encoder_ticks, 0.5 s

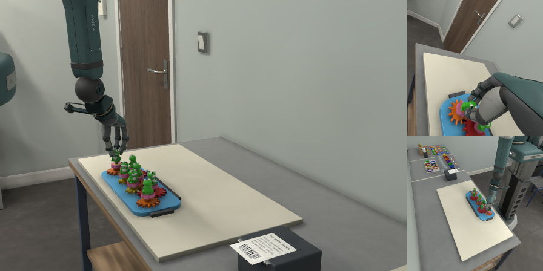R joints -44 60 117 -34 0, 395 347 98, 0 0 -100, 72 70 0, 14, tips 15 29 124, 23 57 125, 6 60 125. Torso joints 857. Base. Camera 212 -945 503, 32 91 -27, 94 -34 0
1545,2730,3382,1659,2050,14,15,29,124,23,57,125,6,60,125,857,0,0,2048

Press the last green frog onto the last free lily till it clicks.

1545,2742,3374,1654,2050,1,15,36,122,23,54,124,6,56,124,857,0,0,2048
